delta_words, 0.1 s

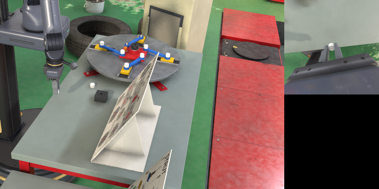R -273 948 1398, 1 100 0, -4 0 -100, 20. Base. Camera 1011, 5 56 83, 100 -9 0

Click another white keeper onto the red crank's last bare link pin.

R right 13 up 12 away 16 tipaway 0 close 20 B500500500
